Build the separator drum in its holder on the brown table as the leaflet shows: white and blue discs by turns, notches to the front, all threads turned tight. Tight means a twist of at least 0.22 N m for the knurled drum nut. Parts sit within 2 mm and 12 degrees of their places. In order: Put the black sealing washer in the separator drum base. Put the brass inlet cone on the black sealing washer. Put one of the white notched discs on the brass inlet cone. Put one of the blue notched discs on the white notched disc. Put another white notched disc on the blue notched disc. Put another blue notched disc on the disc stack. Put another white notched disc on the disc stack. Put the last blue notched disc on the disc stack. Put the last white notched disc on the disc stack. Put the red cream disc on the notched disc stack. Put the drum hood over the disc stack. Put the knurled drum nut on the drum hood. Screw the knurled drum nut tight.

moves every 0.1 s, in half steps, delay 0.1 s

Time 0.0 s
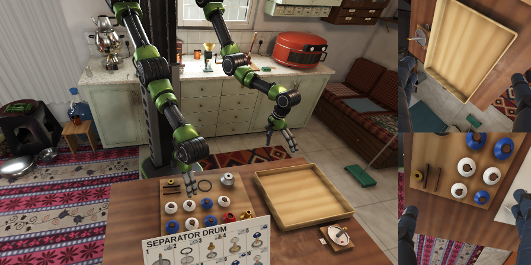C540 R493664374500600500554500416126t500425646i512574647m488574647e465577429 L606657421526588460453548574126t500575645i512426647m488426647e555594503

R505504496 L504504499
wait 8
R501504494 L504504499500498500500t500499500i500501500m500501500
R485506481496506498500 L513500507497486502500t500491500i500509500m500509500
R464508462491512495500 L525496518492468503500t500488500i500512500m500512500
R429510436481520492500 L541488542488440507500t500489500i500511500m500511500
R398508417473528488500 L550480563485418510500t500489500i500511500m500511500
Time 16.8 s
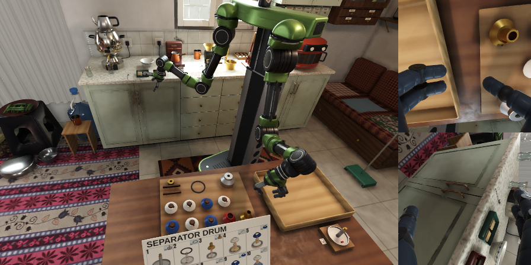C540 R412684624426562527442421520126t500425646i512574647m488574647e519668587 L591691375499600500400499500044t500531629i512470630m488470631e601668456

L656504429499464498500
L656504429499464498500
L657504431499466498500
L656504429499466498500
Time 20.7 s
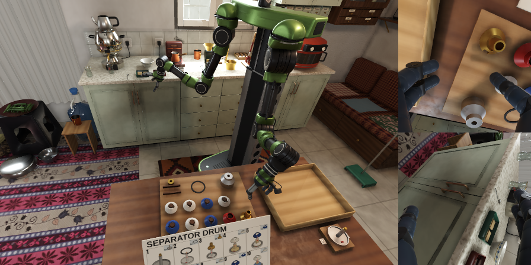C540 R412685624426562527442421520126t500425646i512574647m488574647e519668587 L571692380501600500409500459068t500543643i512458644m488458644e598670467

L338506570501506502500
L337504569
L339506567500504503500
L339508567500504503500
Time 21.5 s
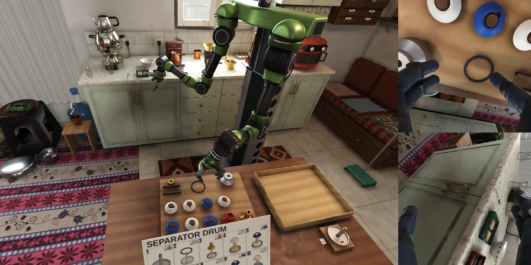C540 R412685624426562527442421520126t500425646i512574647m488574647e519668587 L521695401501600500407501463068t500543643i512458644m488458644e590670470

L446566522
L479548509
L496528501
hold
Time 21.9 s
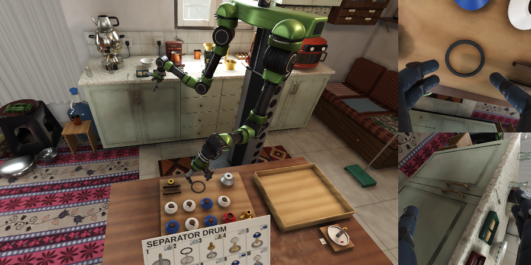C540 R412685624426562527442421520126t500425646i512574647m488574647e519668587 L512705405500600500407500464068t500543643i512458644m488458644e588670470

L502504499
L502502499500500500500
hold
L502512499
L503530500
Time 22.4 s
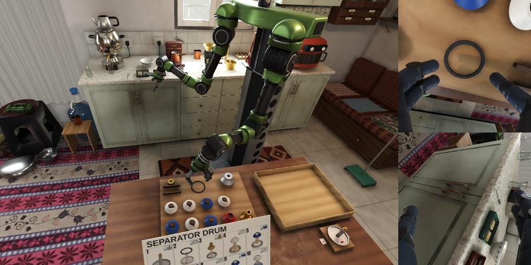C540 R412685624426562527442421520126t500425646i512574647m488574647e519668587 L511706405500600500407500464068t500543643i512458644m488458644e588670470

L503548500
L503558500
L503550500
L503532500
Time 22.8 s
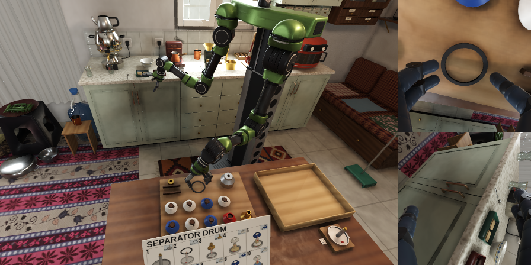C540 R412685624426562527442421520126t500425646i512574647m488574647e519668587 L512714405500600500407500464068t500543643i512458644m488458644e589670471

hold
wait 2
L503502500
L503506500
L503510500
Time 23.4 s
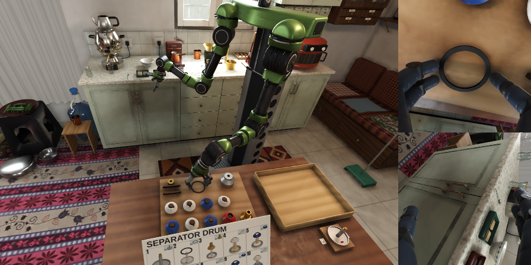C540 R412685624426562527442421520126t500425646i512574647m488574647e519668587 L512715405500600500407500464068t500543643i512458644m488458644e589670472

L501512502
L501512502
hold
L503502500
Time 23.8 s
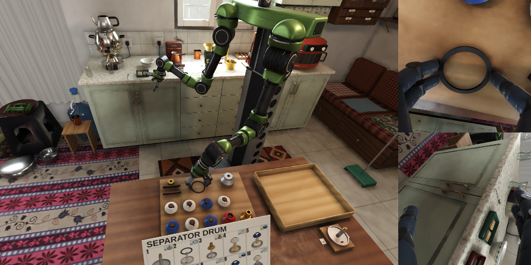C540 R412685624426562527442421520126t500425646i512574647m488574647e519668587 L512716405500600500407500464068t500543643i512458643m488458643e589670472

Lm500500501
Li500500501
hold
hold
hold
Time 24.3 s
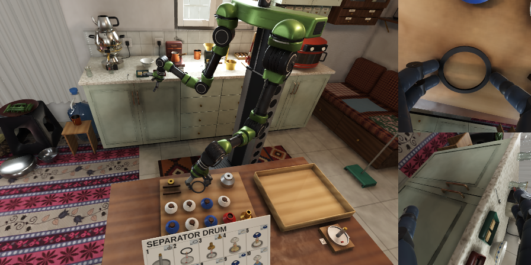C540 R412685624426562527442421520126t500425646i512574647m488574647e519668587 L512716405500600500407500464068t500543643i512458644m488458644e589670472

L500504500t500491489i500508489m500508489
L500506500500500500500t500491492i500507494m500506494
L500508500t500496500i500502500m500502500
Lt500495498i500503499m500503499
L502508499t500497493i500503493m500503493
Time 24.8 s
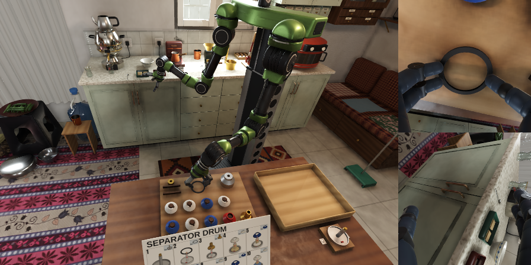C540 R412685624426562527442421520126t500425646i512574647m488574647e519668587 L512717405500600500407500464055t500536638i512464640m488464640e589670471

L503512500502500499500t500499493i500502493m500502493
L502510499t500499494i500501493m500501493
L502506499t500501500i500498500m500499500
L500506500499500498500t500497499i500502500m500502500
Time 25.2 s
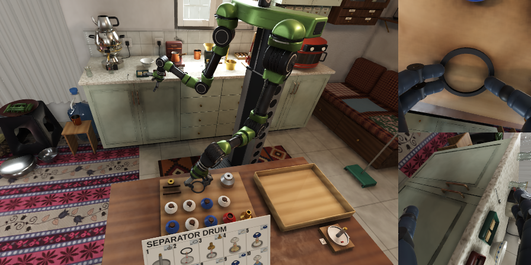C540 R412685624426562527442421520126t500425646i512574647m488574647e519668587 L512718405501600501407501464049t500533630i512468632m488467632e589670471

L501506502t500498499i500503499m500503499
L501506502i500502499m500502499
Lt500496498i500503497m500503497
Lt500494498i500505498m500505498
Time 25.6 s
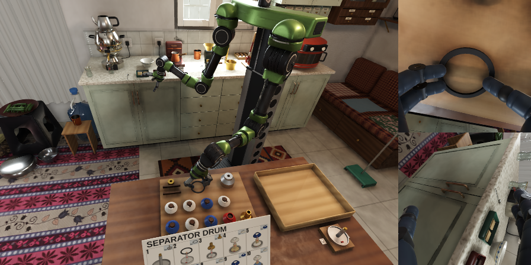C540 R412685624426562527442421520126t500425646i512574647m488574647e519668587 L512719405502600500407502464044t500531629i512469631m488469631e589670471

Lt500501500i500500499m500500499
hold
Li500498501m500498501
hold
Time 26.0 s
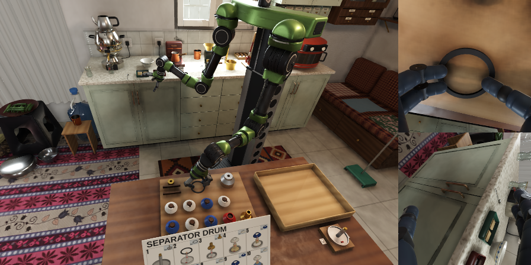C540 R412685624426562527442421520126t500425646i512574647m488574647e519668587 L512719405502600500407502464043t500530629i512471630m488471630e589670471

hold
L503502498
hold
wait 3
L503494500502500499500t500509510i500491509m500491509
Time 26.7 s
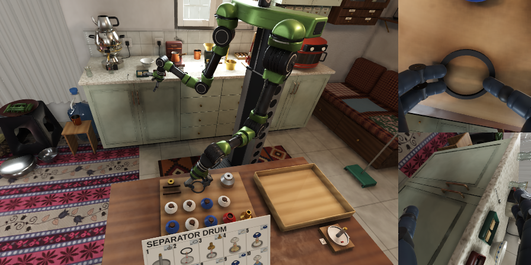C540 R412685624426562527442421520126t500425646i512574647m488574647e519668587 L512719405502600500407502464044t500531629i512470631m488470631e589670471

L503488500t500511513i500488513m500488513
L503484500t500511512i500489512m500489512
L500488500t500506507i500494507m500494507
L500494500t500507505i500499502m500499502
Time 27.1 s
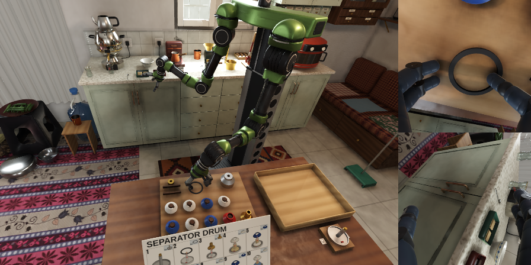C540 R412685625426562527442421520126t500425646i512574647m488574647e519668587 L512717405502600501407502464065t500540641i512458643m488458643e589670471

L500496500
Lt500504502
L503500500
Lt500501500
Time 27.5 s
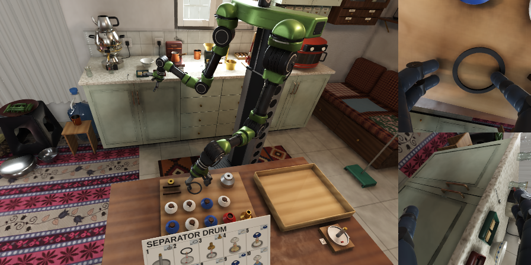C540 R412685624426562527442421520126t500425646i512574647m488574647e519668587 L512716405502600501407502464071t500546645i512458644m488458644e588670471

Lt500500499
Lt500499499
Lt500498499
L502496499t500498499
L503490500501500502500
L498486497t500499499
L489488496
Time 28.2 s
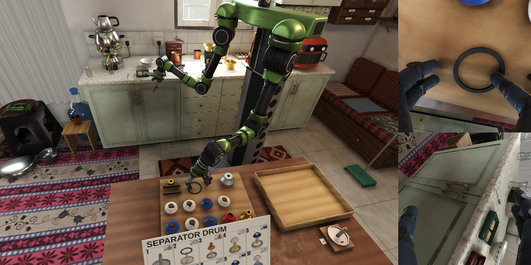C540 R412685624426562527442421520126t500425646i512574647m488574647e519668587 L512715405502600501407502464069t500544643i512458644m488458644e588670471

L479492493
L473500491
L477508490
L487514493
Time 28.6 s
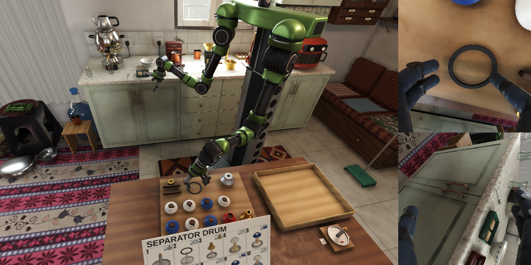C540 R412685624426562527442421520126t500425646i512574647m488574647e519668587 L509713404502600501407502464068t500543643i512458644m488458644e586670469

L495512497
L500510500
hold
hold
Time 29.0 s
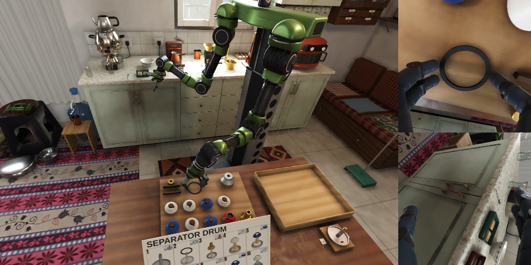C540 R412685624426562527442421520126t500425646i512574647m488574647e519668587 L507715403502600501407502464068t500543643i512458644m488458644e585669468

hold
L503508500
L503512500498500501500
L503518500
L503516500
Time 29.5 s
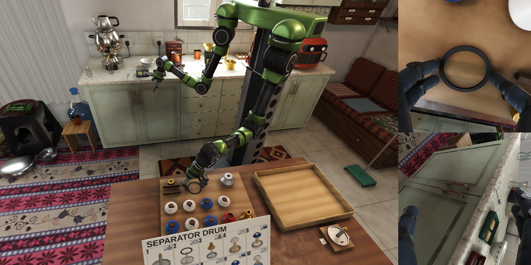C540 R412685624426562527442421520126t500425646i512574647m488574647e519668587 L507716403502600501407502464068t500543643i512458644m488458644e585669468

L503516500
hold
L503514500
hold
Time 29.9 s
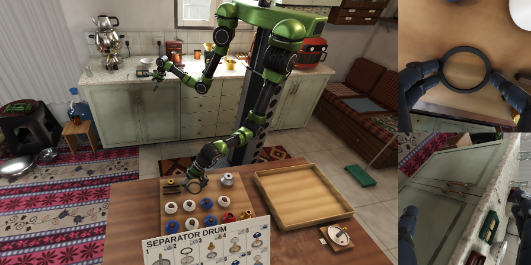C540 R412685625426562527442421521126t500425646i512574647m488574647e519668587 L507716403501600500407501464068t500542642i512458644m488458644e585669468

Lt500501501
hold
L504516502t500492489i500509489m500509489
L504520502t500493494i500506497m500506497
L503518500t500495499i500503500m500503500
L503512500t500497502i500502502m500502502
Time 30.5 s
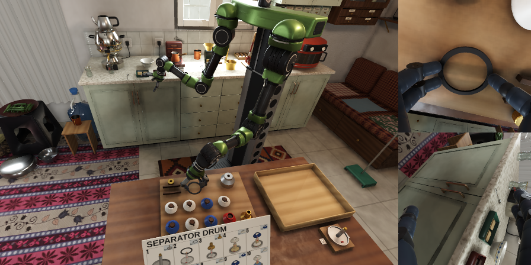C540 R412685624426562527442421520126t500425646i512574647m488574647e519668587 L507718403501600500407501464058t500538636i512463638m488463638e585670468

Lt500495499i500505498m500505498
Lt500495497m500505497
hold
hold
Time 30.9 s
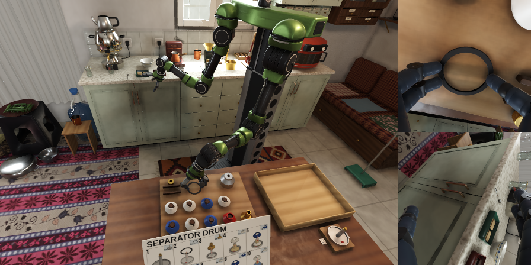C540 R412685625426562527442421521126t500425646i512574647m488574647e519668587 L507718403501600500407501464058t500537637i512462639m488463638e585669468

hold
L503508500
L503504500
L503498500
L503492500
L503484500
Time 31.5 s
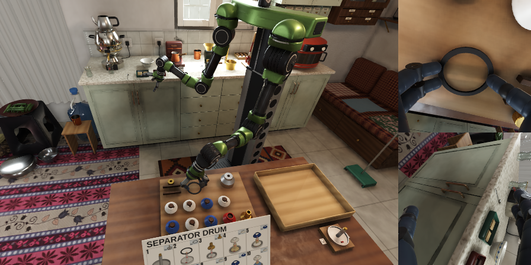C540 R412685624426562527442421520126t500425646i512574647m488574647e519668587 L507718403501600501407501464058t500537636i512462638m488463638e585669468

L503478500
L503476500
L503476500
L502482499
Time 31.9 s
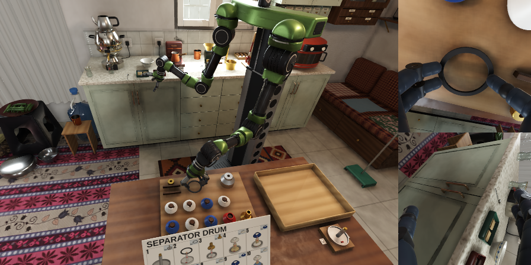C540 R412684624426562527442421520126t500425646i512574647m488574647e519668587 L507714403501600501407501464058t500537636i512462638m488463638e585669468

hold
hold
hold
hold
L503478500
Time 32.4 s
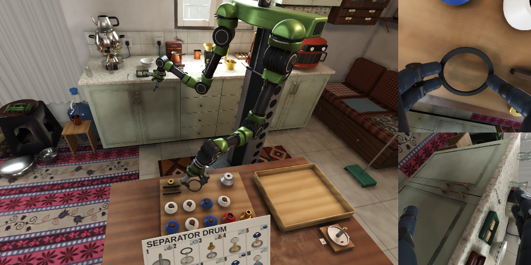C540 R412685624426562527442421520126t500425646i512574647m488574647e519668587 L507712403501600501407502464058t500537636i512462638m488463638e585669468

L509450498
L527414489
L553396480500498500500
L589406465
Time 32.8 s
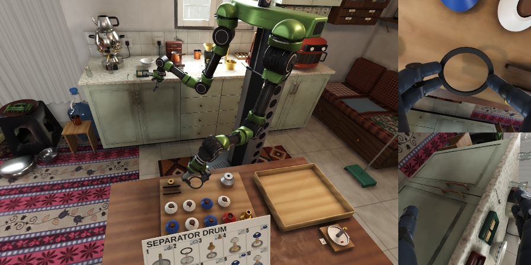C540 R412685624426562527442421520126t500425646i512574647m488574647e519668587 L510701402501600500407501464058t500537636i512462638m488463638e585669467

L623430453500496500500
L647464444
L659484440502496499500
L662498437
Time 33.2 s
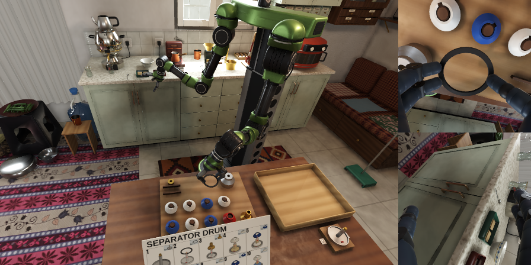C540 R412685624426562527442421520126t500425646i512574647m488574647e519668587 L532691393500600500408501462058t500537636i512462638m488463638e591670467

L662502437499496498500
L662504437499496498500
L662504437
L662504437500496500500
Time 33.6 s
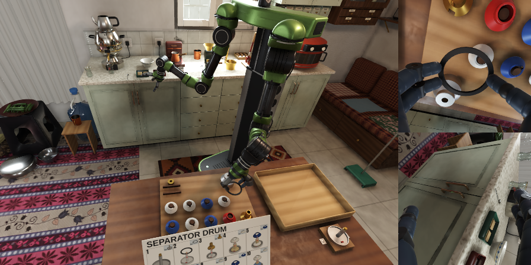C540 R412685624426562527442421520126t500425646i512574647m488574647e519668587 L558691383501600500408501460058t500537636i512462638m488463638e596670467

L662502437
L662502437500496500500
L662502437499496498500
L662502437
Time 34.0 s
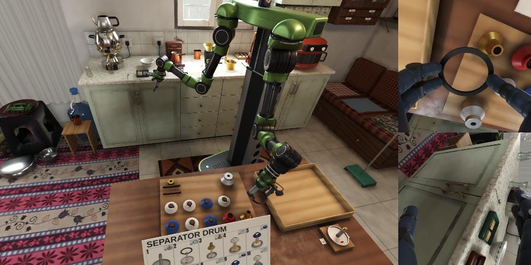C540 R412684624426562527442421520126t500425646i512574647m488574647e519668587 L582692374500600500409500458058t500537636i512462638m488463638e599669462

L662502437499496498500
L662502437
L663502439499496498500
L663502439500496500500
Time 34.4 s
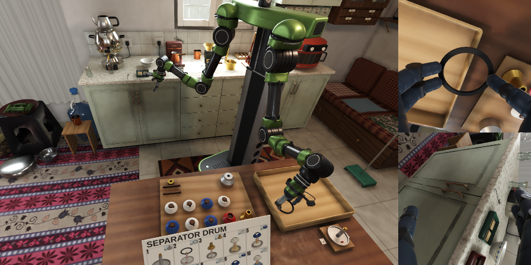C540 R412684624426562527442421520126t500425646i512574647m488574647e519668587 L608692364500600500410500457058t500537636i512462638m488463638e606667452

L663502439
L661500438500496500500
L659500440499496498500
L653500442
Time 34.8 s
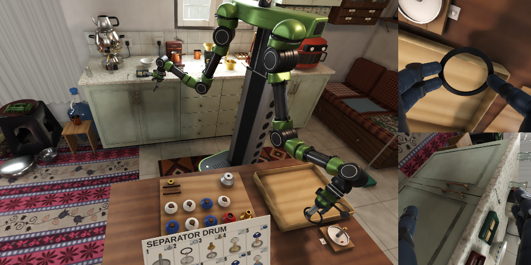C540 R412684624426562527442421520126t500425646i512574647m488574647e519668587 L638692352499600500411499454058t500537636i512462638m488463638e620657437

L646500445
L620500455499498498500
L593500466
L555500482
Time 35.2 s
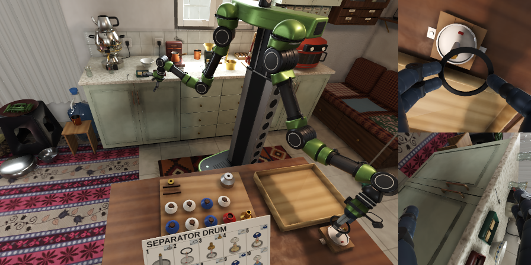C540 R412684624426562527442421520126t500425646i512574647m488574647e519668587 L658692345499600500411500454058t500537636i512463638m488463638e630648428

hold
hold
Lt500493498
hold
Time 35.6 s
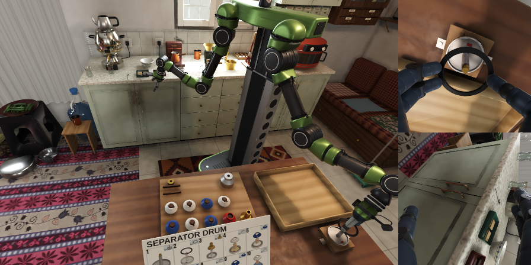C540 R412684624426562527442421520126t500425646i512574647m488574647e519668587 L663692343500600500412500453058t500537636i512463638m488463638e634644425

hold
hold
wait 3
L500522503
L500544503
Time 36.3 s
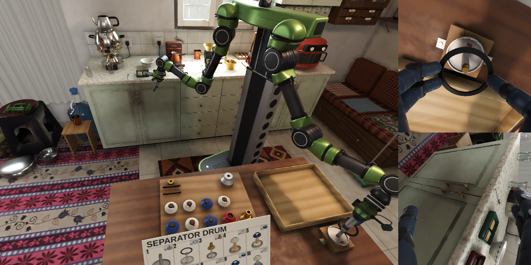C540 R412684624426562527442421520126t500425646i512574647m488574647e519668587 L663692343500600500412500453058t500537636i512462638m488463638e634644425

L500568503
L500576503
L500574503
L500566503
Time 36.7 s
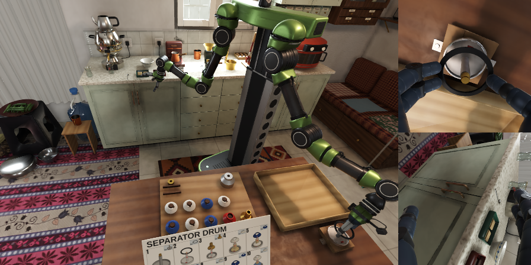C540 R412684624426562527442421520126t500425646i512574647m488574647e519668587 L663701343500600500412500453058t500537636i512462638m488463638e634644426

L501544502
hold
hold
hold
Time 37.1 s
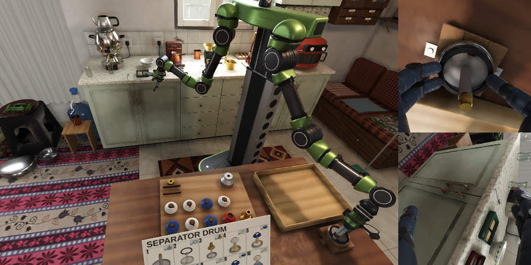C540 R412684624426562527442421520126t500425646i512574647m488574647e519668587 L663709343500600500412500453058t500537636i512462638m488463638e634644425

hold
L501504502
L501508502
L501510502
L501510502
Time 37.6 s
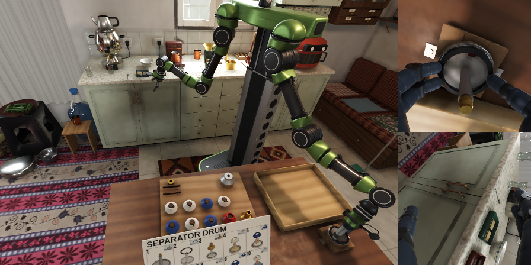C540 R412684624426562527442421520126t500425646i512574647m488574647e519668587 L663710343500600500412500453058t500537636i512462638m488463638e634644425

hold
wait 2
L501500502t500495499i500504499m500504499
L501498502t500498500i500501500m500501500
L501496502t500501501i500499501m500499501
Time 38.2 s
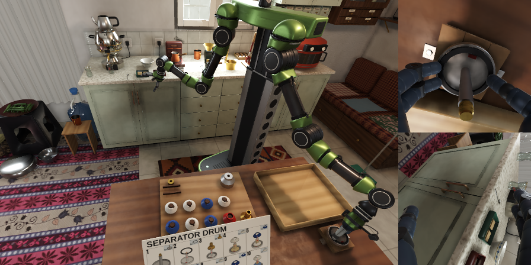C540 R412684624426562527442421520126t500425646i512574647m488574647e519668587 L663711343500600500412500453058t500537636i512462638m488462638e635644425

L501494502t500502503i500498503m500498503
L500492503t500504505i500496505m500496505
L500490503t500505507i500496506m500496506
L501488502t500505506
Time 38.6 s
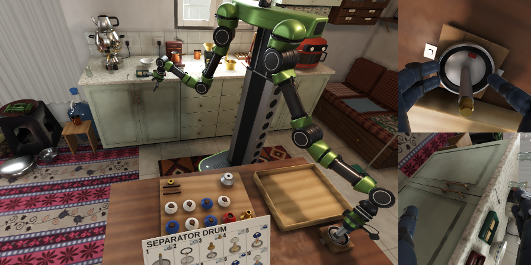C540 R412684624426562527442421520126t500425646i512574647m488574647e519668587 L663710343500600500412500453064t500540639i512459642m488459642e635644425

L501486502
L501488502m500500501
L501492502
hold
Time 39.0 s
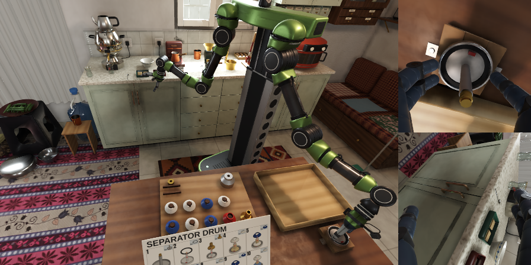C540 R412684624426562527442421520126t500425646i512574647m488574647e519668587 L663708343500600500412500453070t500544644i512457645m488457645e634644425

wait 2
Lt500505502i500495502m500495502
Lt500514503i500485503m500487503
Lt500521503i500480503m500476503
Lt500525500i500475500m500476500
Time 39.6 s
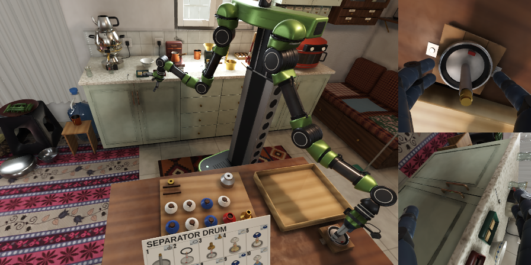C540 R412684624426562527442421520126t500425646i512574647m488574647e519668587 L663708343500600500412500453087t500553647i512448648m488449648e634644425

Lm500485499
Lt500511498i500489498m500491498
Li500496499
Lt500501499
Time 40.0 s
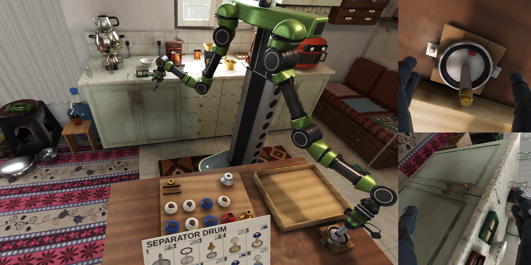C540 R412684624426562527442421520126t500425646i512574647m488574647e519668587 L663708343500600500412500453126t500575646i512427647m488429647e634644425

L501496502t500496500i500504500m500504500
L501476502497500500500t500488500i500512500m500512500
L500450503496502498500t500488500i500512500
L497428505488512494500t500489499i500511499m500510499
L488418507478526489500t500490499i500511499m500510499
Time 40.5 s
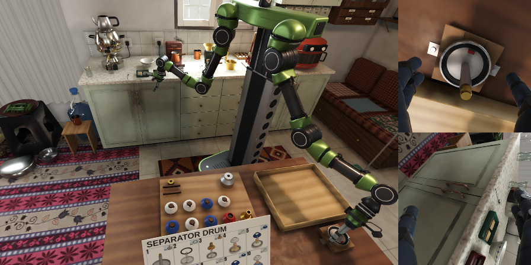C540 R412684624426562527442421520126t500425646i512574647m488574647e519668587 L663704343500600499412500453112t500565646i512436647m488437647e634645426

L472432512473542486500t500489500i500511500m500511500
L456450515471554480500t500488500i500512500m500512500
L443474518473560478500t500488500i500513500m500513500
L438488519473562476500t500488500i500512500m500512500
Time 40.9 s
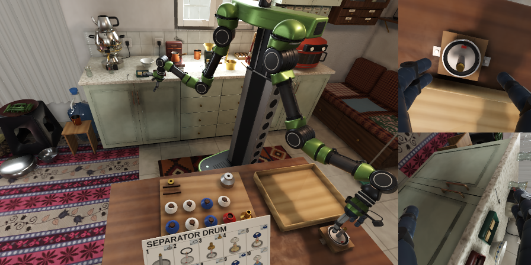C540 R412684624426562527442421520126t500425646i512574647m488574647e519668587 L659693344506599485404502471087t500553646i512449646m488449647e630651431

L438496519472562474500t500488500i500512500m500512500
L438500519472562471500t500488500i500512500m500512500
L441502519473560470500t500488500i500512500m500512500
L441504519475560469500t500488500i500512500m500512500
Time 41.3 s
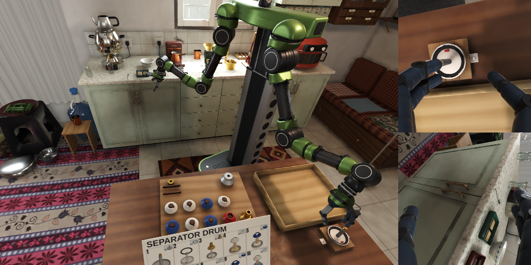C540 R412684624426562527442421520126t500425646i512574647m488574647e519668587 L648691347513592463402518509055t500537646i512465646m488465647e620660441

L443504518477558467500t500498500i500501500m500501500
L443506518478558466500t500492498i500506499m500506499
L445506518481556464500t500496500i500503500m500503500
L447506517484556464500t500492498i500506499m500506499
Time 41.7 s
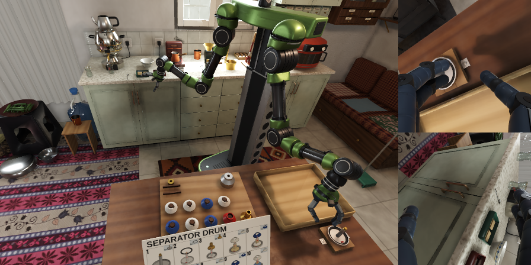C540 R412684624426562527442421520126t500425646i512574647m488574647e519668587 L639691349515584449413536533042t500530645i512471646m488471646e615664447

L446504515486554463500t500484495i500513497m500513497
L447504514488552463500t500498500i500501500m500502500
L447504514494552464500t500491498i500507499m500507499
L450504514500552464500t500508503i500496502m500496502
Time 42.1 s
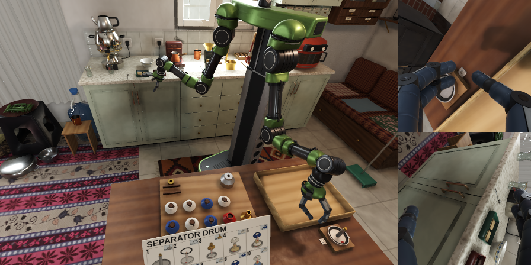C540 R412684624426562527442421520126t500425646i512574647m488574647e519668587 L629691351514576436440558555021t500518643i512480645m488480645e608667456

L450502514498550463500
L450504514496550463500
L449504513497550461500t500503501
L449504513501550463500
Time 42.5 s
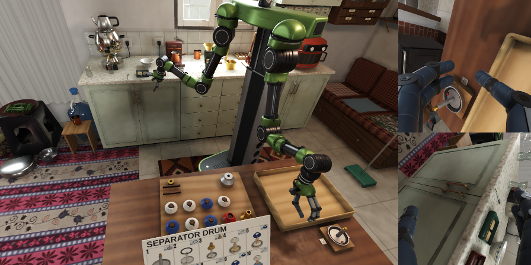C540 R412684624426562527442421520126t500425646i512574647m488574647e519668587 L621692353511573432468567567029t500524645i512478646m488478646e605668458

L450502511504550463500
L452502513504548463500
L450502511504550463500
L449504513507550464500
